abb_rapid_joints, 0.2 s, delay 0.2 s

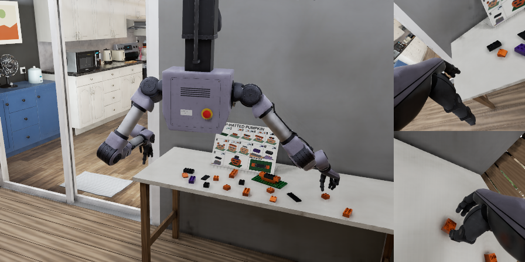R joints -13 44 76 12 -43 62, 360 -660 61, 0 1 -100, 62 -79 0, 45, tips 15 17 124, 23 76 126, 5 76 125, -11 40 66, -27 38 59. L joints -31 28 129 12 -59 21, 330 350 147, 0 0 -100, -100 0 0, 96, tips 15 12 123, 26 -105 124, 5 -106 125, -16 -106 122, -40 -102 103. Torso joints 528. Base. Camera -1531 -265 929, 94 17 -30, 18 -98 2
T_ROB_R: MoveAbsJ [-13.5,44.2,76.1,12.4,-43.1,62.4], vmax, fine, tool0;
T_ROB_R: g_MoveTo 44.6;
T_ROB_R: Set_thumb [15.3,16.9,124.3];
T_ROB_R: Set_index [23.1,76.5,125.7];
T_ROB_R: Set_middle [5.0,76.4,125.3];
T_ROB_R: Set_ring [-11.3,40.0,66.1];
T_ROB_R: Set_little [-27.1,37.9,59.2];
T_ROB_L: MoveAbsJ [-31.3,28.4,128.8,11.8,-58.6,20.5], vmax, fine, tool0;
T_ROB_L: g_MoveTo 96.0;
T_ROB_L: Set_thumb [15.0,12.0,123.1];
T_ROB_L: Set_index [25.9,-105.4,124.4];
T_ROB_L: Set_middle [5.0,-106.2,125.3];
T_ROB_L: Set_ring [-16.1,-106.4,121.7];
T_ROB_L: Set_little [-39.7,-102.0,103.2];
Set_torso [528.0];
Set_base [0.0,0.0,0.0];

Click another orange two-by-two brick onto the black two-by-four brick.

T_ROB_R: MoveAbsJ [-12.3,42.8,74.5,11.2,-42.8,62.2], vmax, fine, tool0;
T_ROB_R: g_MoveTo 45.0;
T_ROB_R: Set_thumb [15.4,17.0,124.3];
T_ROB_R: Set_index [23.4,76.1,125.7];
T_ROB_R: Set_little [-27.4,37.9,59.3];
T_ROB_L: MoveAbsJ [-31.3,28.6,128.8,11.8,-58.6,20.7], vmax, fine, tool0;
